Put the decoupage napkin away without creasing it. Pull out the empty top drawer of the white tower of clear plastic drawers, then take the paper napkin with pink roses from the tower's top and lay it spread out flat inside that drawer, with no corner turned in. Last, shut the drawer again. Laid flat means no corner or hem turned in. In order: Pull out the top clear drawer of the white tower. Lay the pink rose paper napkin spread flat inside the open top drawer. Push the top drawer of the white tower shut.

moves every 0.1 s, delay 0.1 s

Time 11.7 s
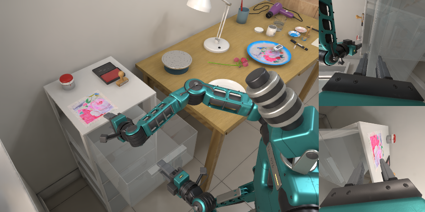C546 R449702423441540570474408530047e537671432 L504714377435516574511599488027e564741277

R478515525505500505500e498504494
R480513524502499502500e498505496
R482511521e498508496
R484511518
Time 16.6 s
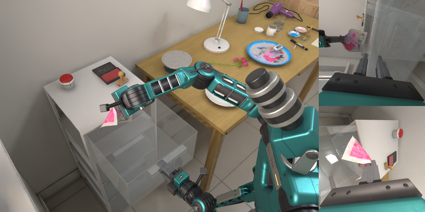C546 R462682421457575550451434557002e542655438 L504714377435515574510599489026e564741276

R503547513494500495500
R502544514495500496500
R500541514497500497500
R498537516498500498500
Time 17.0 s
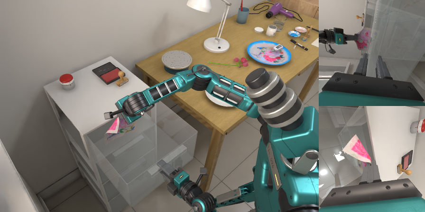C546 R463702427462581545447441561002e543665446 L504714377435515574510599489026e564741276

R497534517
R496531517
R496525514
R497518511
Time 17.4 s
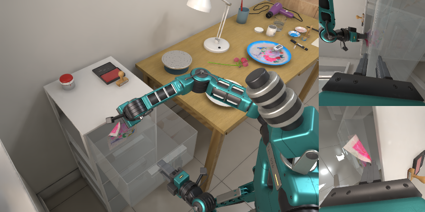C546 R461716434462582544447442562002e544671449 L504714377435515574510599489026e564741276

R498510506
hold
hold
hold
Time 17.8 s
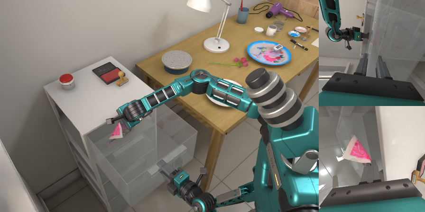C546 R461719435462582544447442562002e544673450 L504714377435515574510599489026e564741276

hold
R507503493498500499500
R514507485497500497500
R518510480496500496500
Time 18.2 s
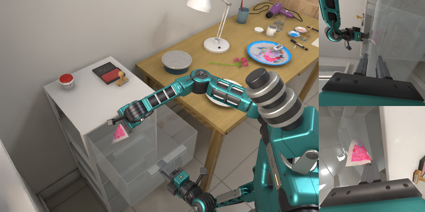C546 R464720432464583542446445563002e545673451 L504714377435515574510599489026e564741276

R519512478496500496500
R519513478495500496500
R519515478494500496500
R518520479494500495500
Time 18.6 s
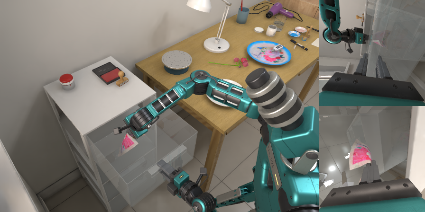C546 R472726422469588536443452567002e545675451 L504714377435515574510599489026e564741276

R518525479493500493500
R517528480492500493500
R516530481492500494500
R515530482494500495500
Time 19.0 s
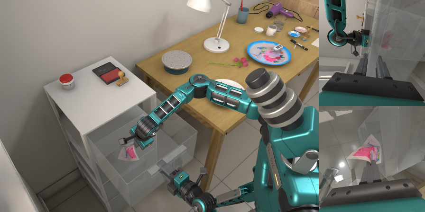C546 R480738413478594526439466571002e544681451 L504714377435515574510599489026e564741276

R514528483495500495500
R513526485496500496500
R512524487496500498500
R509519490497500498500
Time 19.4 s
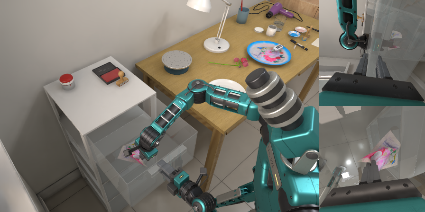C546 R486750406483597520437474573002e544688450 L504714377435515574510599489026e564741276

R506513493
R503507496
hold
hold
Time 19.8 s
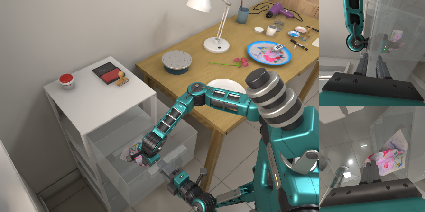C546 R488754404484597519437475573002e544689449 L504714377435515574510599489026e564741276

hold
R499490502499500499500
R497480505498500499500
R495474506498500498500
R495473506498500498500
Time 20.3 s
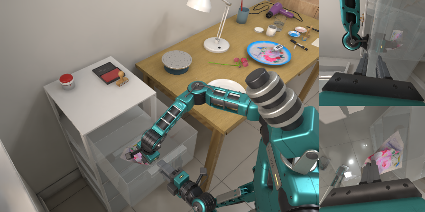C546 R487748405485597517436477574002e544686450 L504714377435515574510599489026e564741276

R495471505497500498500
R494470505497500498500
R494468505498500498500
R494467504498500497500
